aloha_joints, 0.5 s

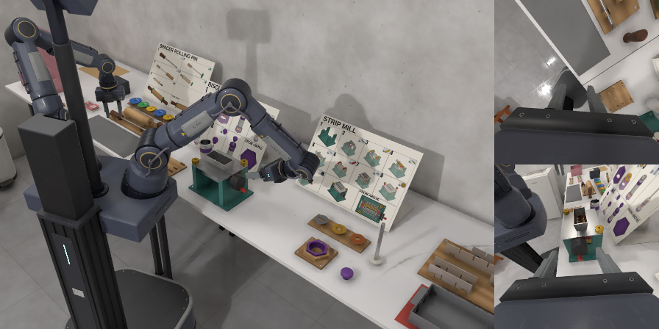R joints 70 33 -13 80 28 105 -155, 216 -505 200, 27 83 -48, 94 -35 -8, 74. L joints 27 22 40 117 -40 57 -115, 382 199 197, 0 0 -100, 47 -88 0, 40. Torso joints 561. Base. Camera -1034 -967 1148, 76 31 -57, 37 -93 0
[0.464, 0.378, 0.694, 2.049, -0.704, 1.000, -2.000, 0.37, 1.223, 0.577, -0.219, 1.398, 0.482, 1.831, -2.709, 0.67, 0.561, 0.000, 0.000, 0.000]

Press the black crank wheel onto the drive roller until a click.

done
